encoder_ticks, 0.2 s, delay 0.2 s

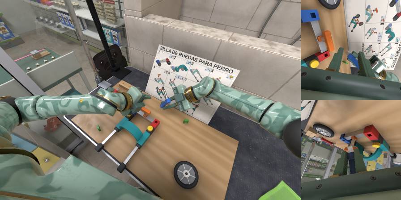R joints 78 7 -97 57 -63 60 49, 499 102 121, -23 74 -63, -70 -58 -42, 17. L joints 36 59 -57 136 37 -72 -28, 451 183 171, 72 -28 -64, 50 -42 75, 36. Torso joints 347. Base. Head 22 50. Camera 134 29 599, 59 24 -77, 38 -93 0
2939,2130,939,2698,1330,2732,2609,17,2462,2717,1404,3596,2464,1231,1732,36,347,0,0,2048,2299,2619

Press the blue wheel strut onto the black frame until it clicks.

2939,2130,939,2699,1330,2732,2609,0,2516,2707,1351,3596,2470,1218,1563,36,347,0,0,2048,2297,2619
